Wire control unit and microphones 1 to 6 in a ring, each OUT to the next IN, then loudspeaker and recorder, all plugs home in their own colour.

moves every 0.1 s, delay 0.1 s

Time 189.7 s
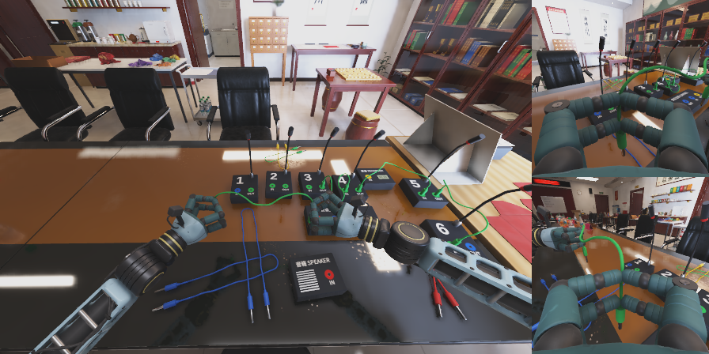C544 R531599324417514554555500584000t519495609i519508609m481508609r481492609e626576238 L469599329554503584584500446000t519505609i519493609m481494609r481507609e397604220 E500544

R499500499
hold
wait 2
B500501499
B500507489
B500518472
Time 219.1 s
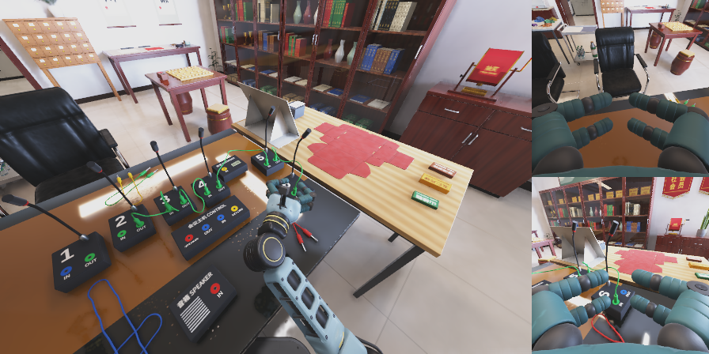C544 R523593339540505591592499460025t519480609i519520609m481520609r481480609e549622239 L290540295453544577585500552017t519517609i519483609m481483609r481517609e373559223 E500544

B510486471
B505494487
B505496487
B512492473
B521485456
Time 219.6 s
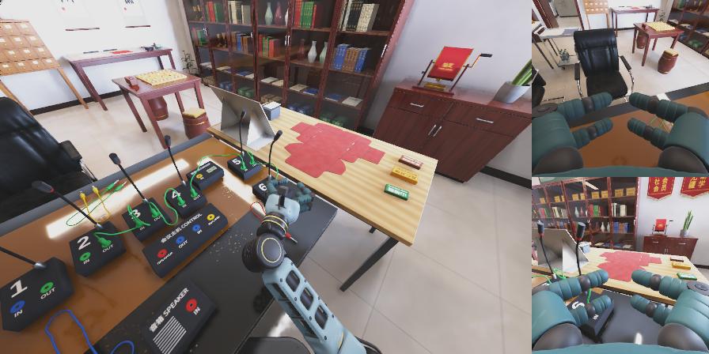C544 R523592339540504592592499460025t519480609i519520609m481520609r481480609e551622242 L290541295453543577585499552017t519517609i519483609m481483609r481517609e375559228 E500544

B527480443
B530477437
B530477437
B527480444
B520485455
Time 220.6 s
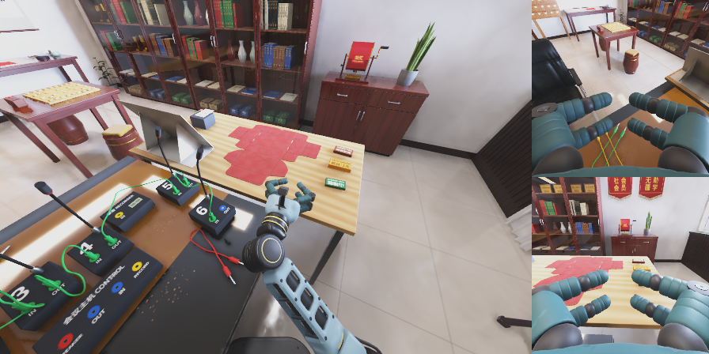C544 R523592339540504592592499460025t519480609i519520609m481520609r481480609e551622240 L290541294453543577585500552017t519517609i519483609m481483609r481517609e375559229 E500544

hold
hold
hold
hold
hold
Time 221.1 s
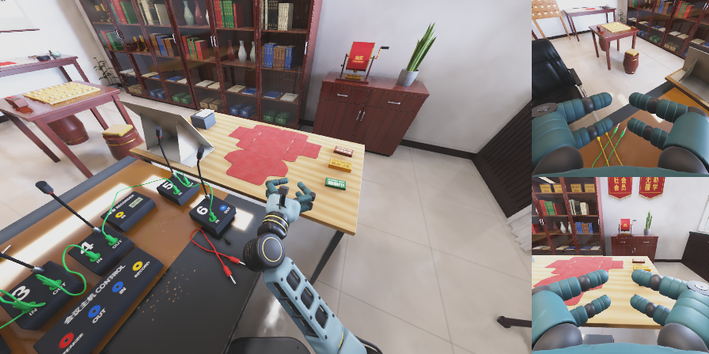C544 R523592339540505592592499460025t519480609i519520609m481520609r481480609e551622240 L290540295453543577585500552017t519517609i519483609m481483609r481517609e375559228 E500544

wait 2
R501501499 L502500499
R501506499e499506500 L501505499e500506501
R501515499e499515500 L501514498e500515501
R501524499e500523500 L501524498e500524500
R501530499e501527500 L501530499e500529498
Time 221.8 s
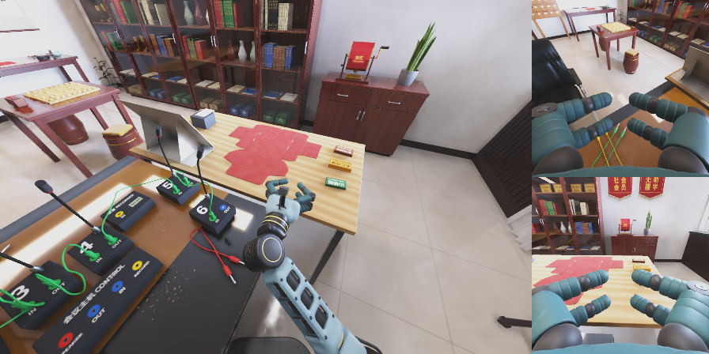C544 R523593339540505592592499460025t519480609i519520609m481520609r481480609e551622240 L290541295453543577585500552017t519517609i519483609m481483609r481517609e375559228 E500544

R501532499e501528499 L501532499e500530498
R501529499e499528500 L502528499e500528500
R501521499e497526502 L502520499e499523503
hold
hold
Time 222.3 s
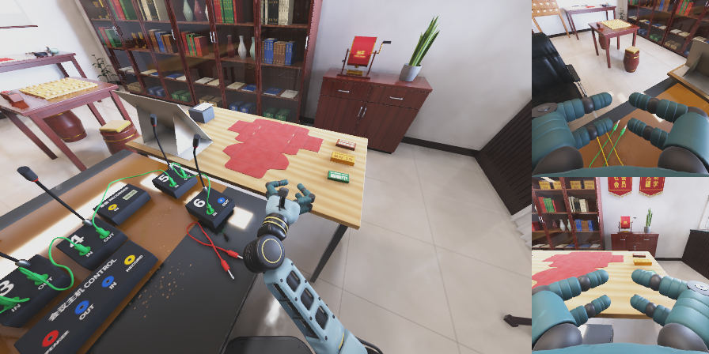C544 R523594339540504592592499460025t519480609i519520609m481520609r481480609e552622240 L290542295453543577585500552017t519517609i519483609m481483609r481517609e375559228 E500544

hold
hold
E501500
E512499
E536498
E568497
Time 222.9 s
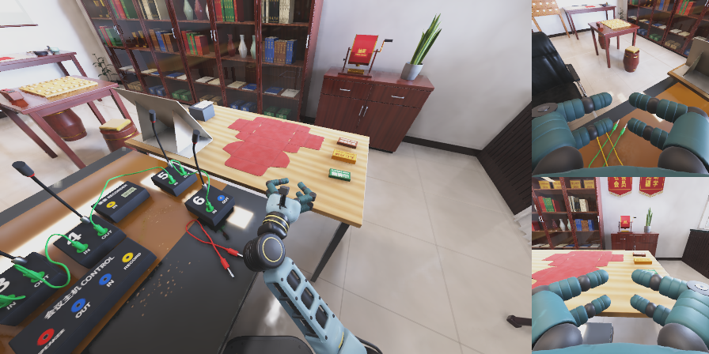C544 R524592339541505591591499459025t519480609i519520609m481520609r481480609e551622240 L291540297454543577586500551017t519517609i519483609m481483609r481517609e375558230 E500543

E600495
E627494
E646493
E656492
E655492
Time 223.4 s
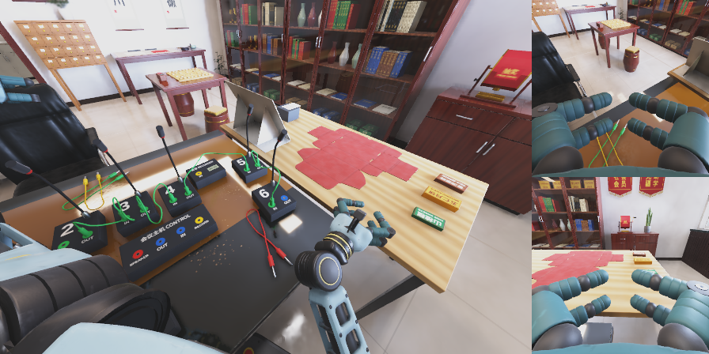C542 R576593313581505559559499419025t519480609i519520609m481520609r481480609e550623214 L352541393498543590600500502017t519517609i519483609m481483609r481517609e392559293 E530542

E643493
E622494
E593496
E558497
hold
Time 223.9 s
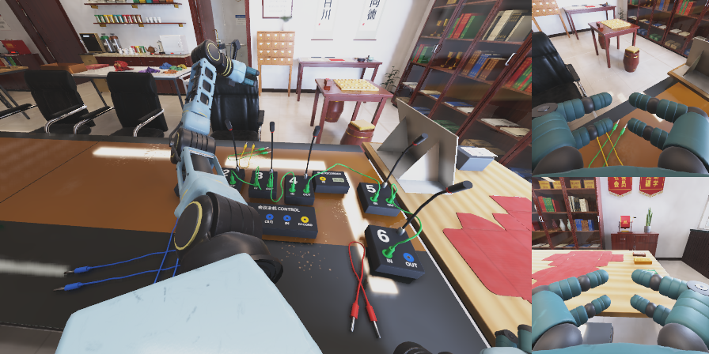C540 R613594242599505490490499401025t519480609i519520609m481520609r481480609e527623185 L500542450559543568576500435017t519517609i519483609m481483609r481517609e462560349 E572540

hold
hold
hold
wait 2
L494509498498497502500
L488520498496493504500
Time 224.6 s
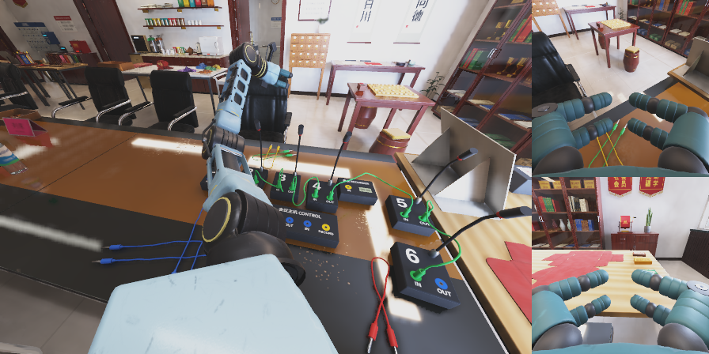C540 R613594230598505480480499402025t519480609i519520609m481520609r481480609e523624183 L522542449566543562569500427017t519517609i519483609m481483609r481517609e474560353 E578540

L480535500493489506500
L476546502491487508500
L474558505490487508500
L474566509490488508500
L476572514491490507500
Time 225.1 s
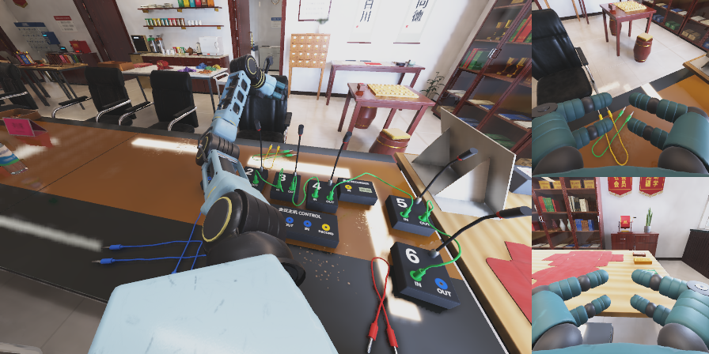C540 R613594230598505480480499402025t519480609i519520609m481520609r481480609e523624183 L515556451553554565578500437017t519517609i519483609m481483609r481517609e470565351 E578540

L478574517492492506500
L480575519493494505500
L482575519494495504500
L485575517496495502500
L489574514500496500500
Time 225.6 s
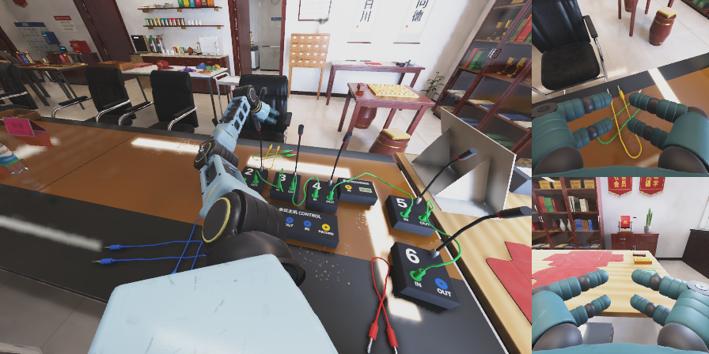C540 R613594230598505480480499402025t519480609i519520609m481520609r481480609e523624182 L507586458541565564584500446017t519517609i519483609m481483609r481517609e470569350 E578540

L495569507505497497500
L501562501509499495500
L506551496511500494500e495532487
L509539494511501494500
L508526493509501495500
